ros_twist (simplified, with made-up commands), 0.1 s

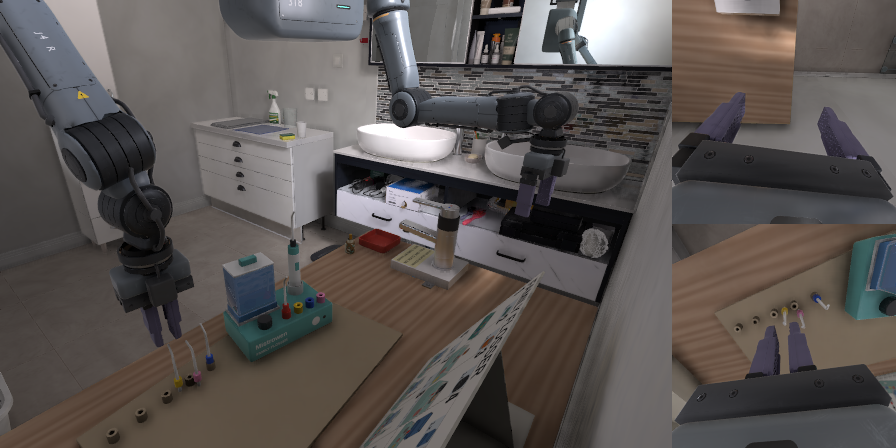R 305 -493 931, -1 0 -100, -2 100 0, 16. L 518 266 1013, 0 0 -100, 0 100 0, 94. Base. Camera 823 -595 1320, -69 60 -41, 65 76 0

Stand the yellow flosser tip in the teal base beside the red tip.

right_twist: {linear: {x: 0.000, y: 0.000, z: 0.000}, angular: {x: 0.00, y: 0.00, z: 0.00}}
right_gripper: {position: 0.016}
left_twist: {linear: {x: 0.000, y: 0.000, z: 0.000}, angular: {x: 0.00, y: 0.00, z: 0.00}}
left_gripper: {position: 0.094}
cmd_vel: {linear: {x: 0.000, y: 0.000}, angular: {z: 0.00}}
